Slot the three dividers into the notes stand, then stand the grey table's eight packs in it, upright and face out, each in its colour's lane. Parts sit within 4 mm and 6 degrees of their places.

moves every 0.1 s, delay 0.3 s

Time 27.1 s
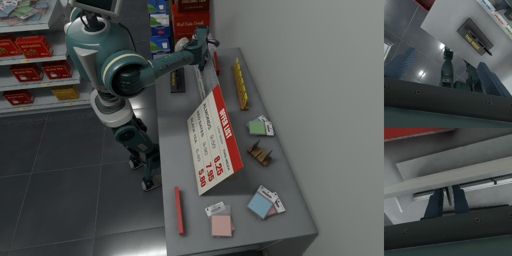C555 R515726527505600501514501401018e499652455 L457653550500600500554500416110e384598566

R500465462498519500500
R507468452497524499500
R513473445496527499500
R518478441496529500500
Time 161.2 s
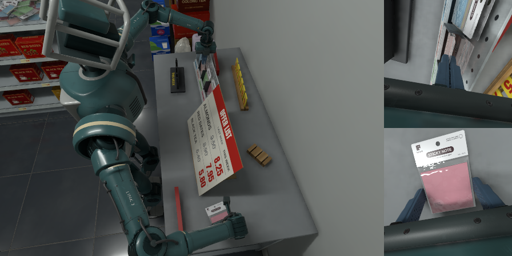C555 R529745299491597524593500536083e469659268 L514715516493600500599507513000e446641520

R500497500
R500490500
R500482500
R500475500
R500470500
R500472500
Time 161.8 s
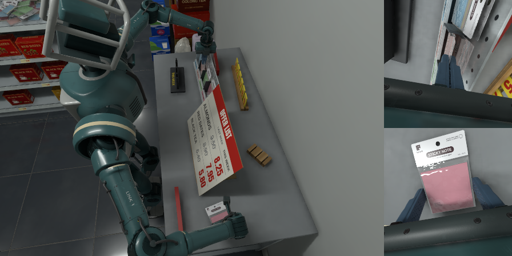C555 R529743299491597524593500537082e469658268 L514715516493600500599507513000e446641520

R499479500
R500487500
hold
R500499500
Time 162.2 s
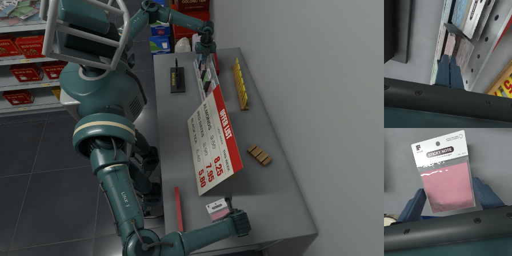C555 R529733299491597524593500536082e466654265 L514715516493600500599507513000e446641520

hold
hold
L500501500500500501514
hold
hold
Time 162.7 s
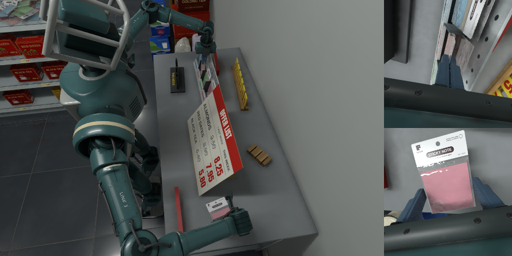C555 R529728299491597524593500536082e465653265 L514715516493600500599507513000e446641520

hold
R497497501501500500500 L500498500
R493492503502501500500 L501495500
R485482507505502501500 L501488498500499500500
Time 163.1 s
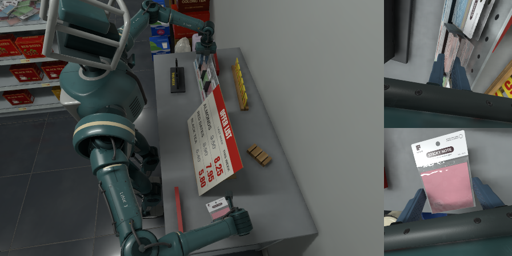C555 R529728299491597524593500536082e465653265 L514715516492600500599508513014e447641520

R476471512508502502500 L500481495499498500500
R469462518512503502500 L499475488499495500500
R464457525515504502500 L497472478498492501500
R464457533517505503500 L495471465498487502516
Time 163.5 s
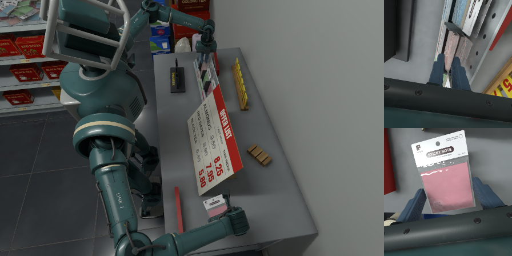C555 R525723301490595529594499535082e462651263 L515712516492600500599508514014e447640520

R467461542518505504500 L493471453497483503500
R473466550520505504500 L492471447496480504500e504488497
R479473556521506504500 L492472446496480504500e506487496
R486479560521506504500 L492472446496480504500e508488495
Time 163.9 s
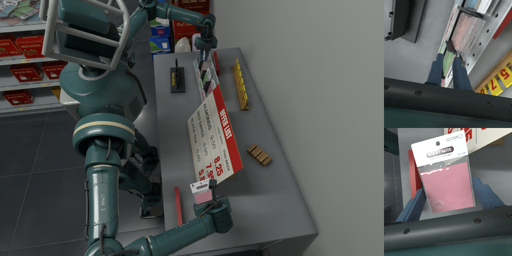C555 R512708310490589545595495529082e449644259 L514702507492600496596509525018e445637520

R491485563520506504500 L491472444496479504500e508490495
R495489565520506504500 L491472444496478504500e510488493
R498492565520506504500 L492474445496479503500e511487492
R500494565520506504500 L493475444495480503500e512486491
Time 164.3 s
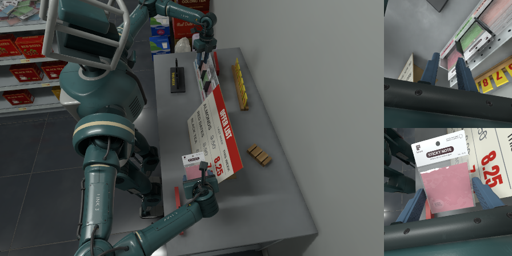C555 R503696336491569571598493519082e444642258 L510688482489599488583516554030e447632519

R501495565520506503500 L492475442495479504500
R500494565519506503500 L492477442496478504500
R499492562519506503500e534525516 L492479443496479503500
R497490556517506503500e530528519 L493480444496480503500
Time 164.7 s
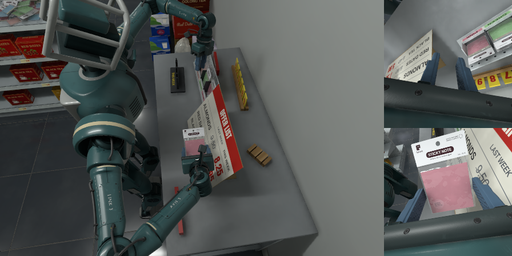C555 R502693359494550587599494510082e454647260 L507679461490597480566522572030e452627515

R496490547515505503500e523530519 L493479445495480503500
R495491536512504502500e515527516 L493479444495480503500
R497494523508503501500 L491480444496480504500
R498497513505502501500 L492485448496482503500
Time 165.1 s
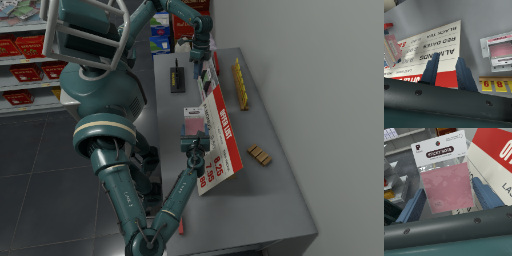C555 R501689387500523597600498500082e467658267 L504669435493595471537530588030e459621509

R500499505 L493494456497485502500
L495505467498489502500e511489481
L498515477498494501500
R500500500 L499520485
